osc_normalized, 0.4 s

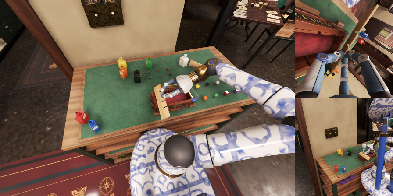R 327 -38 102, 3 82 -57, 2 57 82, 0, tips 0 -8 145, 4 5 144, -4 5 145. Base. Head -15 55. Camera 10 132 577, 55 -15 -82, -26 -97 0

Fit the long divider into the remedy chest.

[0.019, -0.172, 0.112, -0.013, 0.016, -0.016, 0.13, 0.000, 0.000, 0.000, -0.002, -0.001, 0.010, 0.000, 0.000, 0.000, 0.000, 0.000, 0.000, 0.000, 0.000]
